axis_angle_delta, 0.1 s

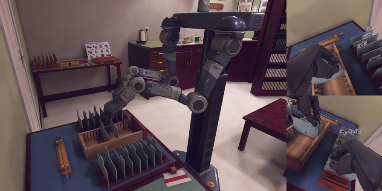R 457 -166 103, 5 34 -94, 100 0 5, 0, tips 15 40 124, 24 53 126, 6 54 125, -10 40 59, -21 40 54. L 571 -44 124, 5 -35 -94, -100 -1 -5, 0, tips 15 -40 124, 24 -53 126, 6 -54 125, -10 -43 56, -22 -42 51. Base. Camera 844 758 600, -47 -79 -39, -86 50 1

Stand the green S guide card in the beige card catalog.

right position: 0.0 0.0 2.0; gripper: 0.0; thumb: 0.2 1.5 -0.6; index: -0.2 -0.9 -0.3; middle: 0.0 -0.7 -0.3; ring: 0.0 0.1 -0.2; little: 0.0 0.1 -0.2
left position: 0.0 0.1 -1.8; thumb: 0.2 -1.4 -0.6; index: -0.2 0.8 -0.3; middle: 0.0 0.7 -0.4; ring: 0.0 0.1 0.0; little: 0.1 0.0 0.0
base: 0.0 0.0 0.0
